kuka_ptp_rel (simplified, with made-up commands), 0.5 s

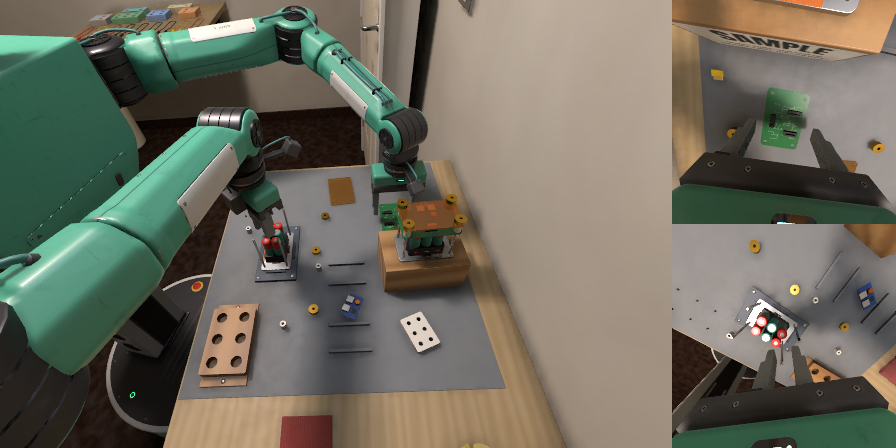R joints 100 10 -98 108 -83 81 38, 444 64 133, 0 -1 -100, 85 -52 1, 23. L joints 90 38 -103 81 92 -77 -32, 681 252 39, 0 0 -100, -96 -27 0, 80. Torso joints 576. Base. Camera 707 -286 592, -21 63 -75, 97 24 -7

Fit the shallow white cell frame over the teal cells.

R: PTP_REL {A1 -1.25, A2 3.26, A3 -0.37, A4 -14.57, A5 0.24, A6 1.85, A7 -10.52}
R: GRIP(79.8)
L: PTP_REL {A1 -0.75, A2 -0.08, A3 -0.05, A4 -0.28, A5 -0.44, A6 0.63, A7 -0.08}
